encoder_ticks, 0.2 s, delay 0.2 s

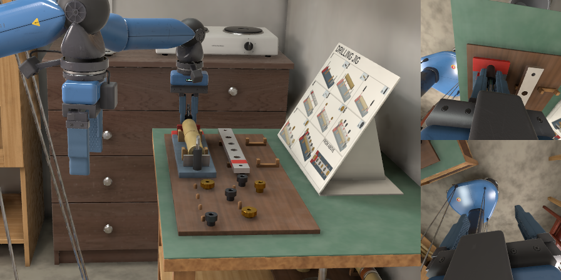R joints 6 -30 137 0 -107 -6, 244 -233 948, 0 0 -100, 0 -100 0, 94. L joints 43 6 81 0 -86 51, 365 478 807, 0 0 -100, 100 7 0, 19. Torso joints 780. Base. Camera 444 -1202 1295, -1 95 -31, 100 2 4
2118,1706,3611,2048,826,1978,94,2535,2114,2966,2051,1064,2632,19,780,0,0,2048

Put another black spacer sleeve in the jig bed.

2117,1707,3611,2048,826,1979,94,2534,2115,2962,2051,1068,2633,56,780,0,0,2048
